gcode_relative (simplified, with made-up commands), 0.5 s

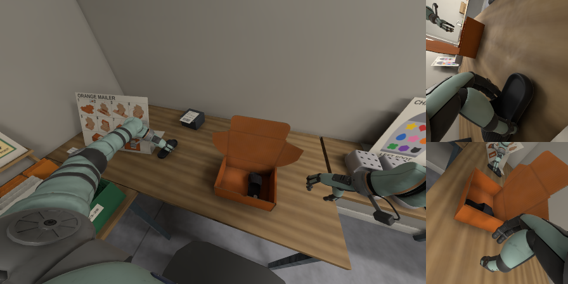R 420 -218 963, -1 0 -100, 47 88 0, 36, tips 13 15 104, 18 63 105, 3 64 105. L 515 459 837, 37 -4 -93, 10 100 0, 48, tips 12 -3 105, 18 -62 105, 3 -64 105. Base. Camera 111 29 1424, 65 25 -72, 33 -94 -3

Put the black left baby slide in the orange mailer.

T1 G91 G1 X0.0 Y0.0 Z0.0 A0.0 B0.0 C0.0 S36.2
T2 G91 G1 X-1.1 Y-4.5 Z30.0 A0.0 B0.0 C0.0 S27.6
T2 M100 (thumb) -0.2 -2.3 -1.0
T2 M100 (index) -0.4 3.9 -0.8
T2 M100 (middle) 0.0 3.0 -0.8
